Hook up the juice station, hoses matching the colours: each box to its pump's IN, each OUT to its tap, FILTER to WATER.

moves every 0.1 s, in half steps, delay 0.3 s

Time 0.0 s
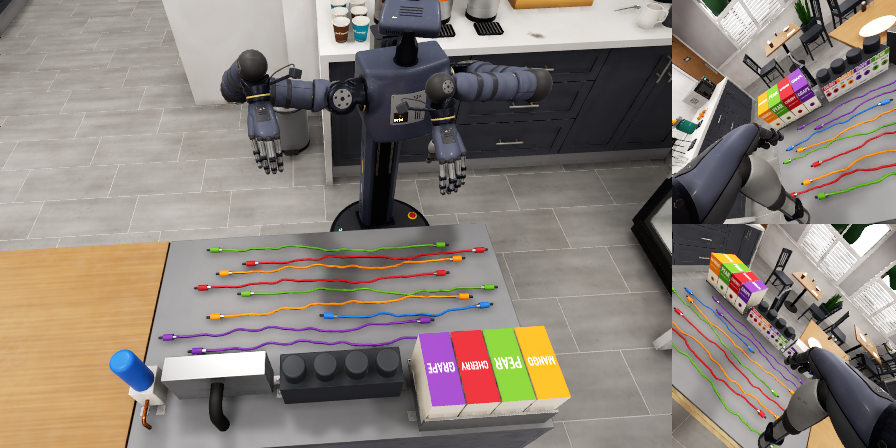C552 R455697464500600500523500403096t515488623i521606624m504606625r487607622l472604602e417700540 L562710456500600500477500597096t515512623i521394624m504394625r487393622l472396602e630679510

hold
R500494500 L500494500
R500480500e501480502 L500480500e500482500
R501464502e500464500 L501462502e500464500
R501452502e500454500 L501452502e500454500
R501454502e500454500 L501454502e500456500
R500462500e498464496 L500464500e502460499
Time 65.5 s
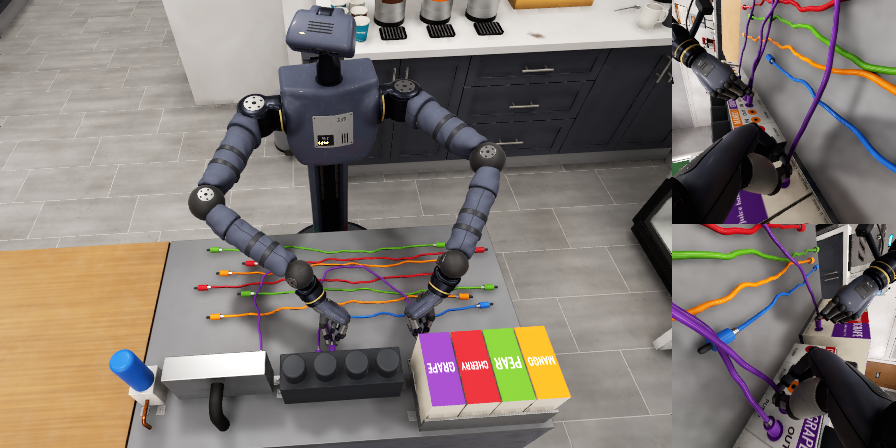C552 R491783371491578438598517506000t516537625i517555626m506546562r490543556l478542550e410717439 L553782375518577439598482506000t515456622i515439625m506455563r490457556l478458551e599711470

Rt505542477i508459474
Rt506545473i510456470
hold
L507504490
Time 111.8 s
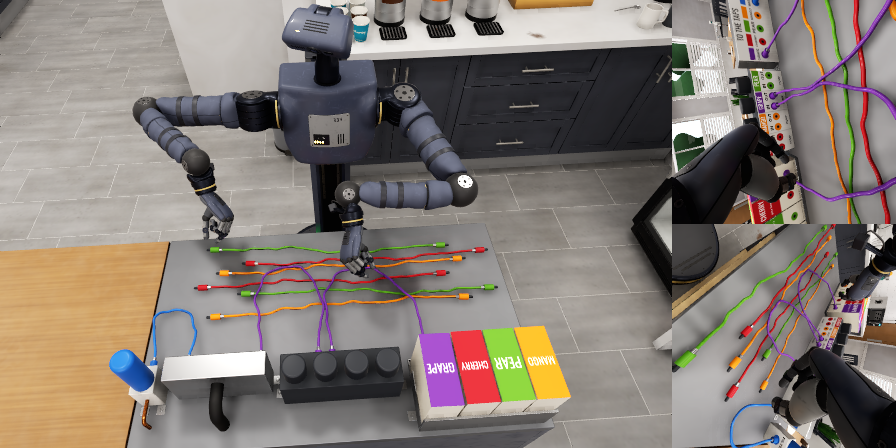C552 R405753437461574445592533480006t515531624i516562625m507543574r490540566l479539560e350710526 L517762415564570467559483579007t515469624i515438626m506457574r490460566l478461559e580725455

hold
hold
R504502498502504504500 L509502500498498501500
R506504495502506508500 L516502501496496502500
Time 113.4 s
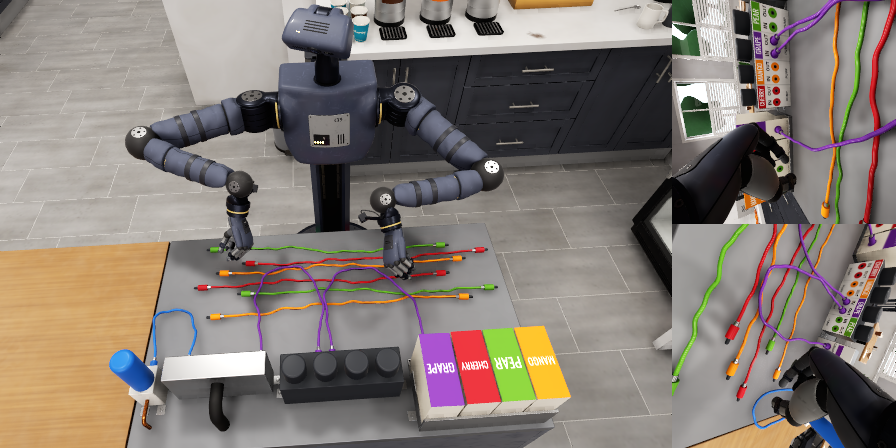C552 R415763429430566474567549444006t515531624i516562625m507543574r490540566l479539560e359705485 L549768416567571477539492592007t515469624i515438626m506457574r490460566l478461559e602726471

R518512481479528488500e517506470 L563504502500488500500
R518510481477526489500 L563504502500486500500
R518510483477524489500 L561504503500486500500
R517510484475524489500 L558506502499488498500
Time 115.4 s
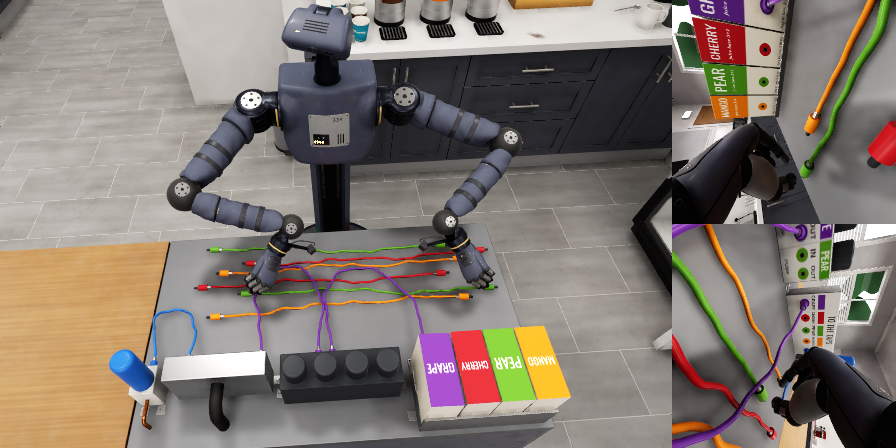C552 R431785415429570498503500400006t515531624i516562625m507543574r490540566l479539560e389726455 L604785419571571501499500600007t515469624i515438626m506457574r490460566l478461559e621724501

hold
hold
R499502503500500491500 L498512501
R499506503502500479500 L497526499500498500500
R496512506501498473500 L497536499
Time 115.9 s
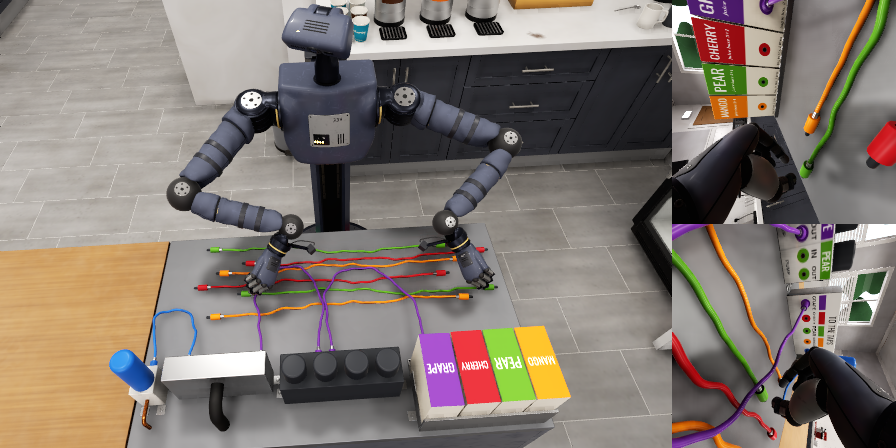C552 R431785415429571497503500400006t515531624i516562625m507543574r490540566l479539560e388726455 L604785419571571501499500600007t515469624i515438626m506457574r490460566l478461559e621724501

R494516507501498469500 L498538501500498500500
R494526507501498469500 L501530502
R495532504501498473500 L503518501
R497530503501498484500 L502510499
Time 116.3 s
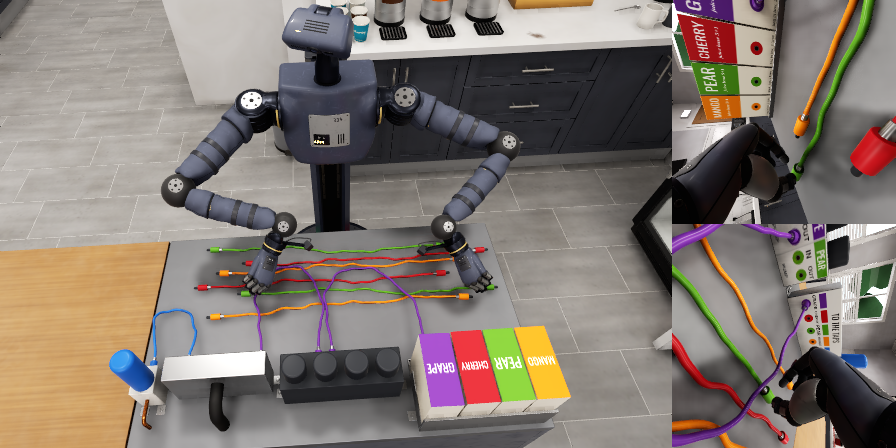C552 R431787416441580497504500400006t515531624i516562625m507543574r490540566l479539560e383726458 L604791419571571502498499600007t515469624i515438626m506457574r490460566l478461559e620726499

R497520499
hold
R498506501i500500501
hold
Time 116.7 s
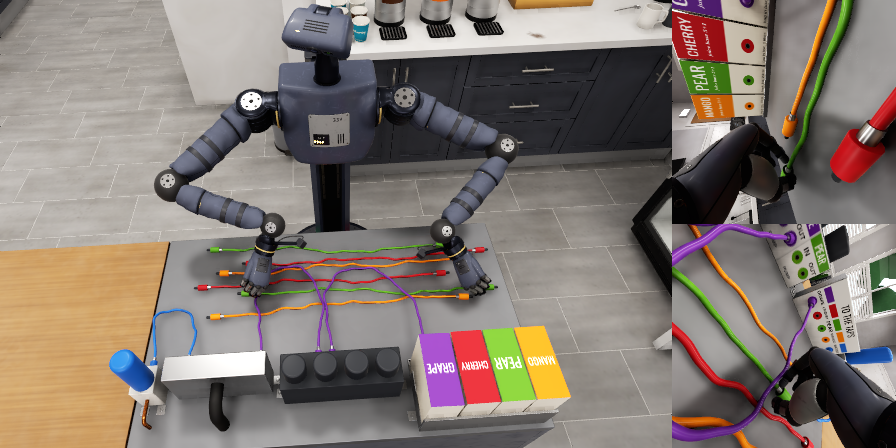C552 R431793417454589498506500400006t515531624i516562625m507543574r490540566l479539560e377728465 L604795419571571502498500600007t515469624i515438626m506457574r490460566l478461559e619728499

hold
hold
hold
R502502504
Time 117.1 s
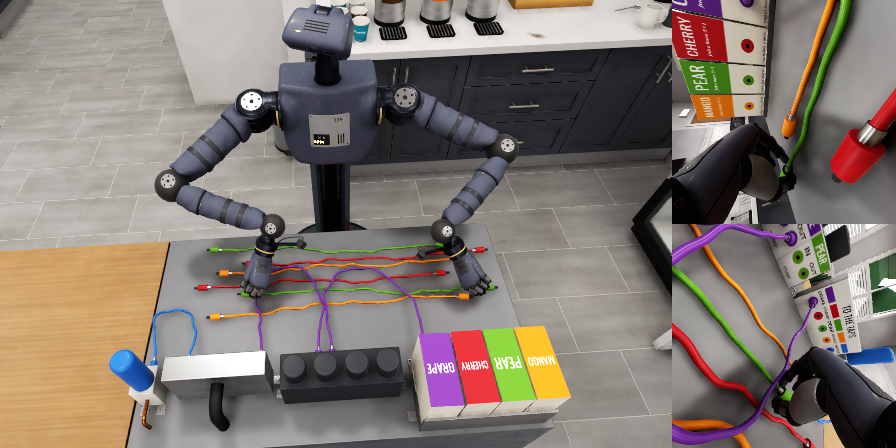C552 R431794416454589497506500400007t515531624i515563626m507543574r490540566l479539560e376728465 L604795419570571502498500600007t515469624i515438626m506457574r490460566l478461559e619728499

R505502502
Ri500498499
hold
hold
hold
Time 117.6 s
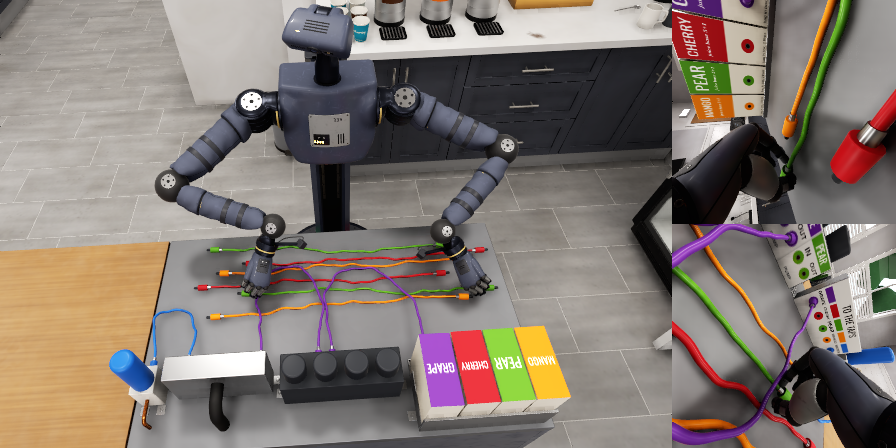C552 R431794417454589497506500400007t515531624i515563626m507543574r490540566l479539560e377729465 L604795419570571502498500600007t515469624i515438626m506457574r490460566l478461559e619728499

hold
Rt500505500i499500500 Lt500495500i500505500
R500502500i500501500
Rt500505500 Li501506500
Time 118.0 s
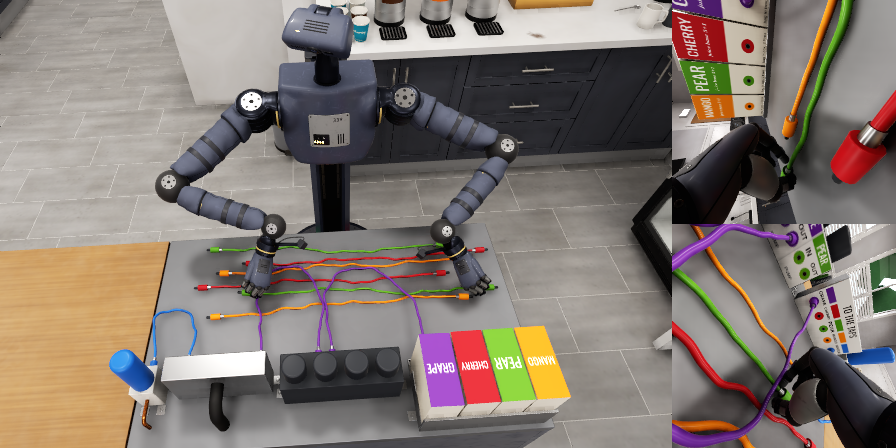C552 R431794417454589498505500400006t515531624i515562625m507543574r490540566l479539560e377729465 L604795419570571502498500600007t515469624i515438626m506457574r490460566l478461559e619728499

Rt500504500 Lt500496500i501506500
R500502500t500504500 Lt500497500i500501500
Rt500504500 Lt502482493i503519492m500500499r500500499l501500499
Rt500504500 Lt505461480i508539477m501500497r500500497l501499498
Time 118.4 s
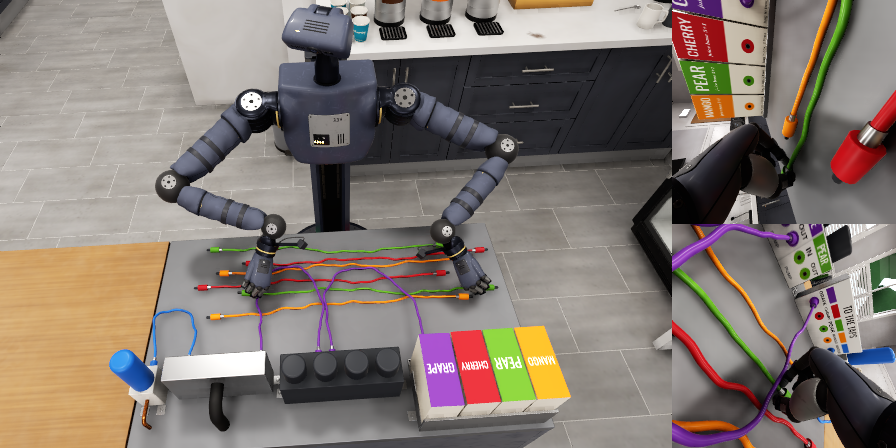C552 R431794417454589498505500400002t515536624i515563625m507543574r490540566l479539560e377729465 L604795419571571502498500600001t515465624i516442626m506457574r490460566l478461559e619728499

Rt500504500 Lt509449464i513550460l501500497
Rt500505500 Lt509450465m500500497r500500497l501500497
Lm500500497r500500497l501500498
Rt502516493i503483495m500500499r500500498l500500499 L500500500t509453466m500500497r500500497l500500498
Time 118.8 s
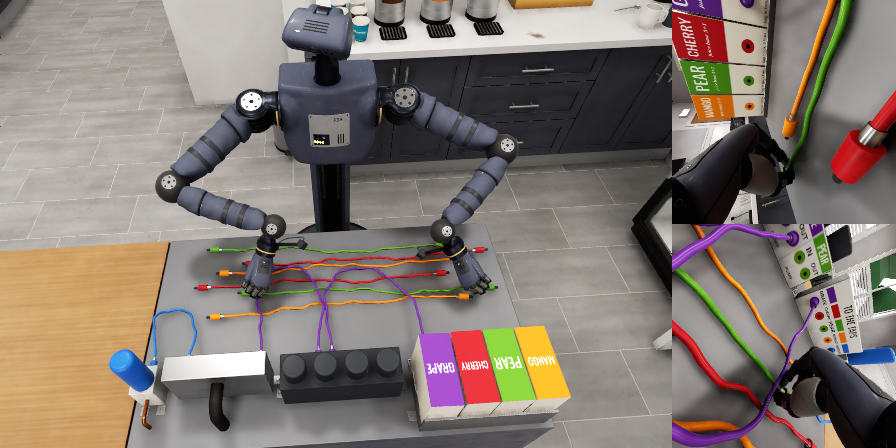C552 R431795417454589498506500400000t515541624i515563625m507543574r490540566l479539560e377729465 L604795419571571502498500600000t515462624i516444626m506457573r490460565l479461558e619728499

Rt505535479i507464482m500500497r500500497l500500497 Lm500500497r500500497l500500498
Rt509548462i512452466 Lm500500497l500500498
Rt508546466i511455469m500500497r500500497l501500497 Lm500500497r500499497l500499498
Rt507542471i509458474m500500497r500500497
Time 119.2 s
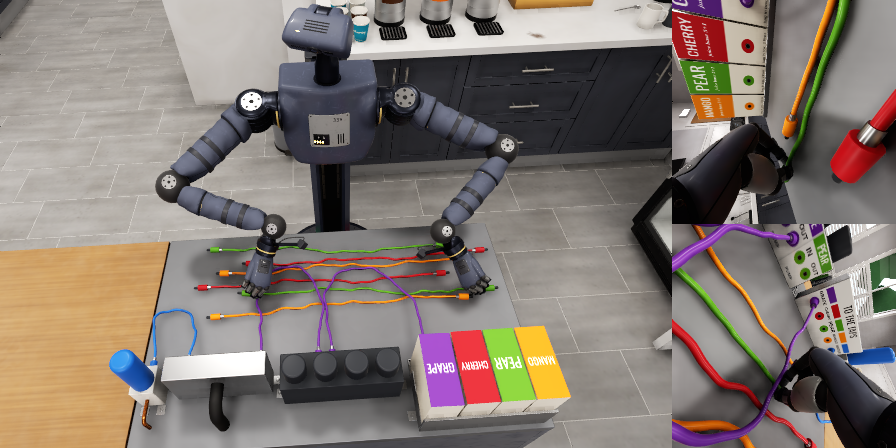C552 R431794417454589498505500400000t515544625i515563625m507543574r490540566l479539560e377729465 L604795419570571502498500600000t515458623i516441626m506457569r490460561l479461555e619728499

Rt506537477i508461479m500500497r500500497l500500498 Lm500500497r500499498l500499498
Rt505532481i507465483m500500497r500500497l500500498
Rt504527485i506469487m500500497r500501498
R500496500502500499500t503523489i505474490l500501499e498488496 L500494500502500499500t509456467m500499499r500499499l500499499
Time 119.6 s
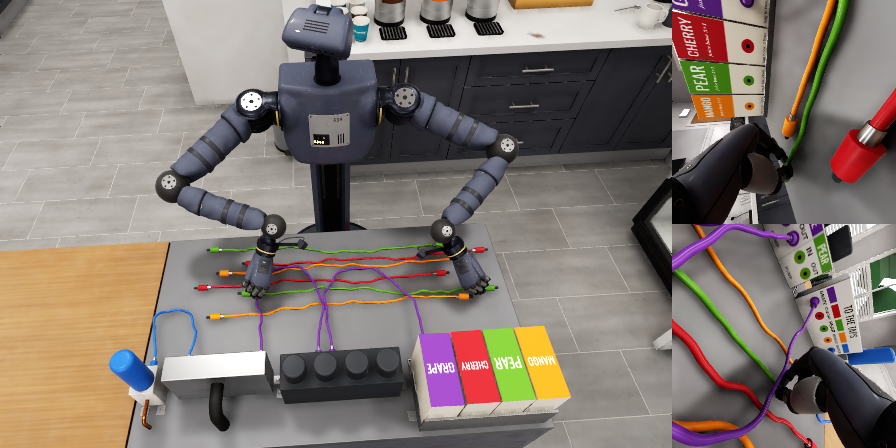C552 R431795417454589498505500400000t515546623i515563625m507544570r490540562l479539556e377729465 L604795419570571502498500600000t515458623i516441626m507456566r490459558l479460553e619728499

R498484501504500500500t502518492i503480493r499502500 L500484500506500499500
R497470503509500500500t501513495i502486496m499500501r499501501l500501501 L501470502513500500500e502482495
R499458507515500500500t501508497i502492498m499500502l500500501 L503460507522500501500m500499499r499499499e503472492
R497460508516498501500t501506498i501493498m500500503r500500502l500499502 L502462510521500502500
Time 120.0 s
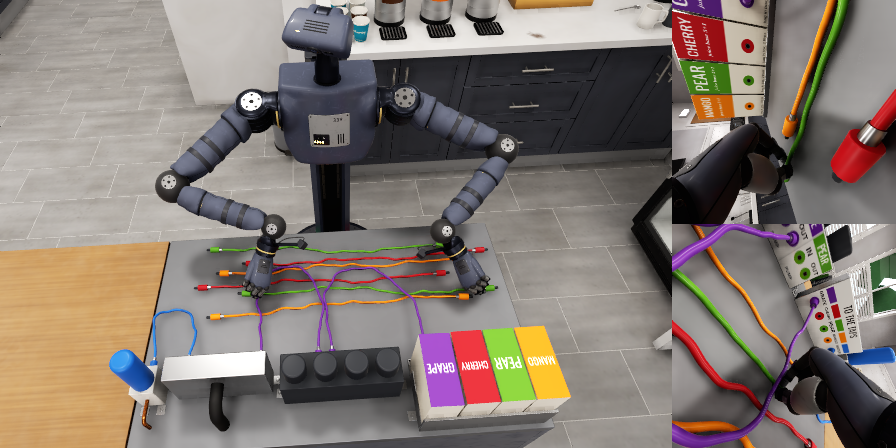C552 R431794417455589498505501400000t515544624i515562625m507544567r491540559l479540554e377728464 L604794419571571502498499600000t515457623i515440626m507456564r490459557l478459551e619728499

R497478503 L502480508511500499500
R498494501503500501500 L502494504
Rm500500502r500499501l501500501
hold
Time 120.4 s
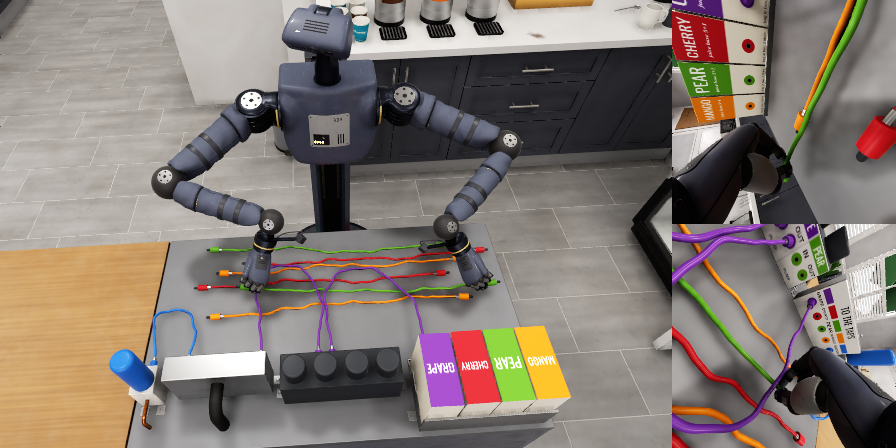C552 R431787418454589506506509401000t516543624i516562625m506544568r490541561l478540555e376723464 L605787421570570511498487599000t515456622i515439626m507455563r490458556l478458551e620723498

R498506501
R498520501
R498532501
R500534500
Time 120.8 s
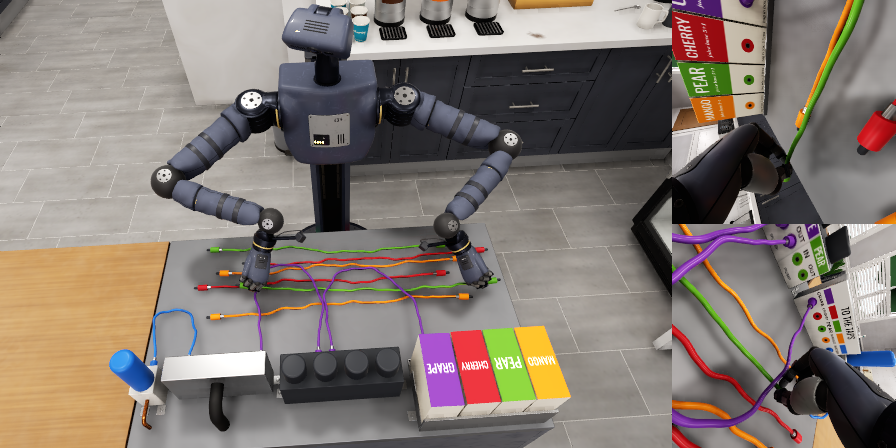C552 R431786418454589507506511401000t516543624i515562625m507543570r490540562l479540557e376723464 L605787421571570512498485599000t515455622i515439626m507455562r489457556l478458551e620723498

R501528502
R499514503
hold
R500500500
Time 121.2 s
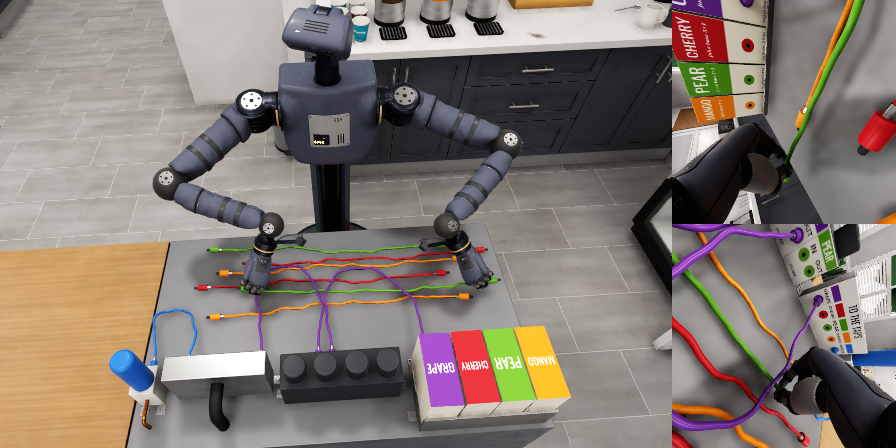C552 R431792418454588507506511401000t516543624i515562625m507543571r490540562l479540557e377726464 L605787421571570512498485599000t515455622i515439626m507455562r489457556l478458551e620723498

hold
Rt500506498i501494498r500500501l500500501
Rt500499499i501496499m500500502r500500502
Rt499492500i500499500r500500502l500500502
Rt499489500i500501500m500500502r500500502
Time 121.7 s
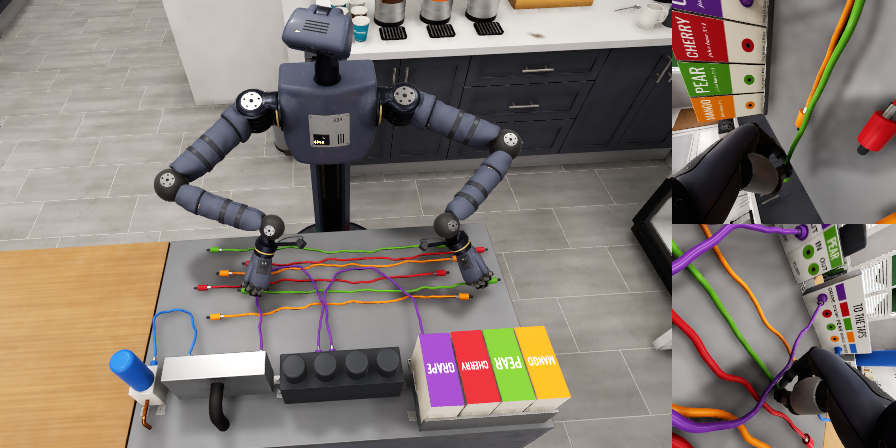C552 R431794418454588507506511401000t516543624i515562625m507543571r490540562l479540557e377726464 L605787421571570512498485599000t515455622i515439626m507455562r489457556l478458551e620723498

Rt499490500m499500502r500500502
Rt500495500l500500501
Rm500500501
hold
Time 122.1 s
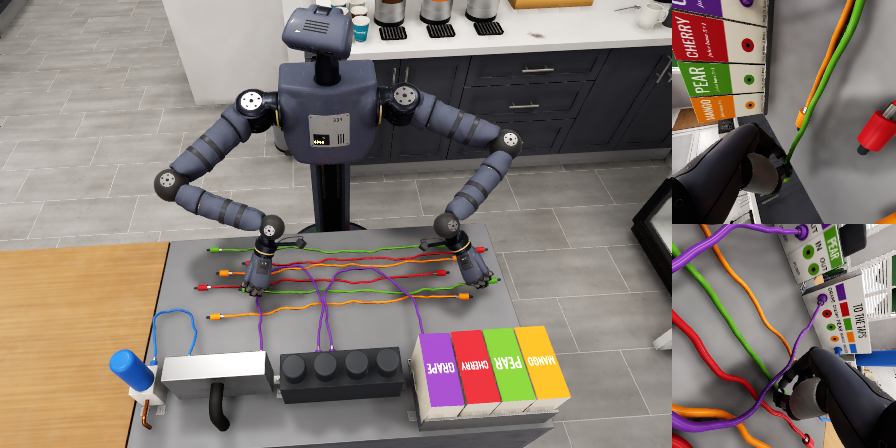C552 R431794418454588507506511401001t515537624i516561625m507543573r490540565l479540559e377726464 L605787421571570512498485599000t515455622i515439626m507455562r489457556l478458551e620723498

R500494500i499501501
R500480500
R500466500
R500460500
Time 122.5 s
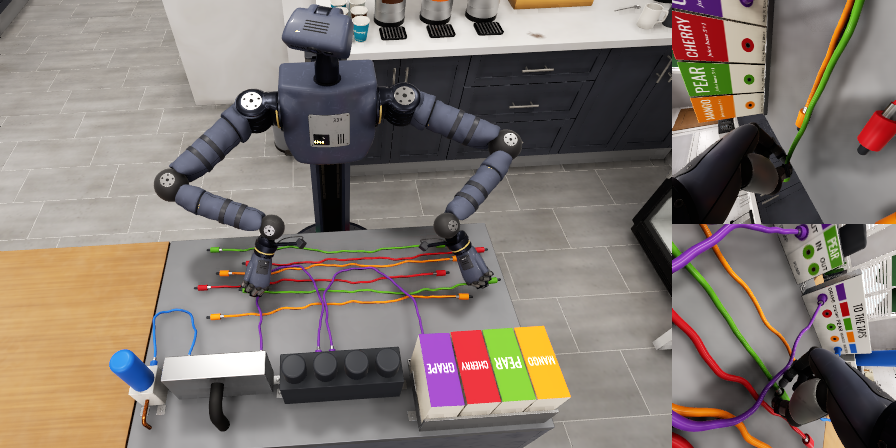C552 R431793418454588507506511401006t515531624i516562625m506543574r490540566l478539559e377726464 L605787421571570512498486599000t515455622i515439626m507455562r489457556l478458551e620723498

R500466500i500499499
R500482500
R498496501
hold
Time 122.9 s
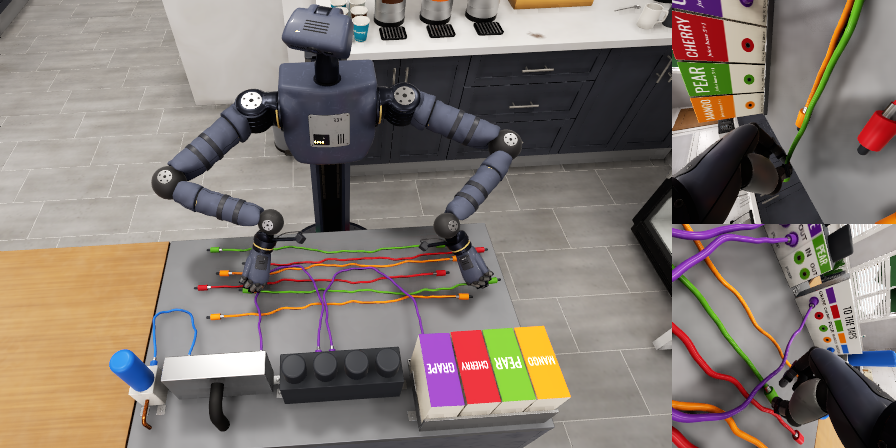C552 R431786418454589506506510401007t515531624i515563626m507543574r490540566l478539559e376724464 L605787421571570512498486599000t515455622i515439626m507455562r489457556l478458551e620723498

hold
R503504501498504510500
R504510500494506520500
R508518498492508526500e547512463
R508522498492508530500
